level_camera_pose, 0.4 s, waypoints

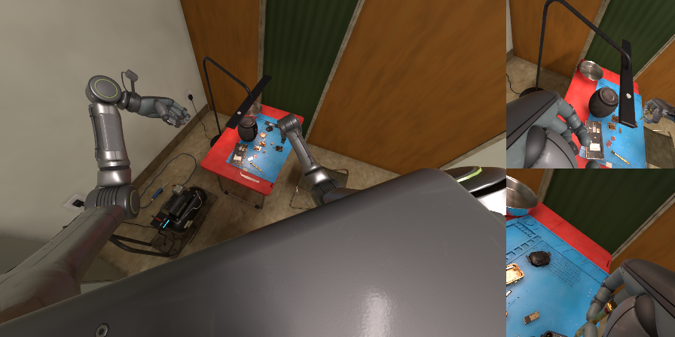R 179 727 635, -1 100 -1, 43 1 90, 0, tips 21 43 128, 23 65 130, 8 54 74, -12 51 67, -26 50 60. L -252 464 486, 74 59 -31, -7 -38 -92, 10, tips 21 -36 128, 21 -76 130, 7 -52 88, -12 -48 79, -25 -47 71. Camera 804, 0 85 52, 100 0 0
R545682409499600499543501590000t500500500i500500500m500500500r500500500l500500500 L437616372574559469493462408010t500500500i500500500m500500500r500500500l500500500

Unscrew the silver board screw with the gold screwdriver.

R545682408500600499574500567000t501510495i501491495m500499501
